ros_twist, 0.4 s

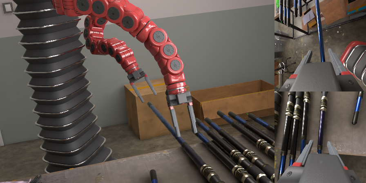R 640 -334 79, 26 -31 -92, -82 -57 -4, 50. L 360 32 72, 53 -17 -83, -76 -52 -38, 58. Camera 927 -1352 575, -39 87 -30, 92 38 -10

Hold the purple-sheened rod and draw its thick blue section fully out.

right_twist: {linear: {x: -0.010, y: 0.005, z: 0.026}, angular: {x: 0.00, y: 0.00, z: 0.00}}
right_gripper: {position: 0.050}
left_twist: {linear: {x: 0.006, y: -0.025, z: 0.028}, angular: {x: 0.00, y: 0.00, z: 0.00}}
left_gripper: {position: 0.058}
